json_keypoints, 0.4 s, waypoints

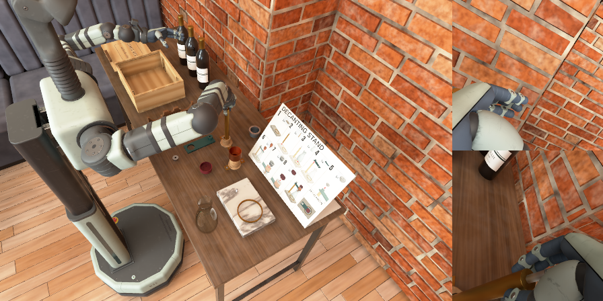R 583 -15 213, 2 -1 -100, 70 71 0, 14, tips 13 23 105, 21 50 106, 5 50 105, -9 34 49. L 485 271 421, 44 -88 -18, -90 -44 -2, 81, tips 13 10 103, 18 -89 104, 3 -89 105, -11 -90 102. Base. Camera 120 -833 1112, 31 54 -78, 88 -48 1
{"right": {"points": [580.6, -13.0, 333.5, 570.8, -26.9, 213.4, 594.9, -2.5, 213.6], "thumb": [12.5, 23.3, 104.8], "index": [21.1, 50.4, 106.0], "middle": [5.0, 50.0, 105.2], "ring": [-8.6, 34.3, 49.1]}, "left": {"points": [432.6, 376.6, 442.5, 440.3, 248.7, 420.1, 530.4, 293.3, 421.9], "thumb": [12.6, 10.3, 103.3], "index": [17.8, -89.0, 104.3], "middle": [3.4, -89.5, 105.3], "ring": [-10.6, -90.1, 102.1]}, "base": [0.0, 0.0, 0.000]}

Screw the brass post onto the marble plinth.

{"right": {"points": [581.4, -13.8, 343.4, 575.1, -23.1, 223.5, 589.9, -8.1, 223.4], "thumb": [15.3, 42.0, 98.8], "index": [18.7, 39.9, 102.4], "middle": [4.8, 42.6, 101.6], "ring": [-8.6, 34.9, 47.8]}, "left": {"points": [432.3, 376.9, 442.5, 440.1, 249.0, 420.1, 530.2, 293.7, 421.9]}, "base": [-0.1, 0.1, 0.000]}
